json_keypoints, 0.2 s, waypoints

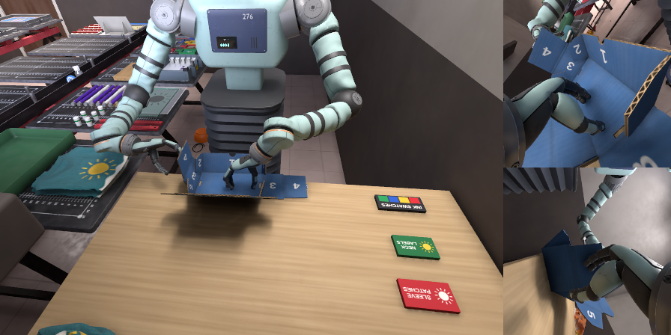R 450 -146 78, 40 68 -61, -41 73 55, 50, tips 13 8 105, 18 70 105, 3 71 105. L 453 52 16, 15 -1 -99, -2 100 -1, 49, tips 13 -9 105, 18 -70 106, 3 -70 105. Base. Camera 1010 164 562, -76 -11 -64, -12 99 -3
{"right": {"points": [402.9, -227.8, 151.9, 464.6, -171.3, 59.1, 435.9, -120.3, 97.4], "thumb": [12.8, 8.0, 104.6], "index": [17.9, 70.4, 105.4], "middle": [2.6, 70.5, 104.8]}, "left": {"points": [435.4, 53.5, 134.3, 452.0, 87.0, 15.2, 453.7, 18.0, 16.0], "thumb": [13.1, -8.6, 104.7], "index": [17.7, -70.0, 105.5], "middle": [3.4, -70.4, 105.1]}, "base": [0.0, 0.0, 0.000]}

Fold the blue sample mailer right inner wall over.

{"right": {"points": [421.1, -210.6, 151.6, 480.2, -145.1, 63.0, 449.6, -97.8, 105.7], "thumb": [12.8, 8.6, 104.6], "index": [17.8, 69.9, 105.4], "middle": [3.6, 71.1, 105.8]}, "left": {"points": [434.6, 53.6, 125.8, 450.9, 89.9, 6.9, 452.3, 17.4, 7.1], "thumb": [14.9, -6.7, 104.8], "index": [20.4, -72.9, 105.8], "middle": [3.4, -70.8, 105.0]}, "base": [0.0, 0.1, 0.000]}
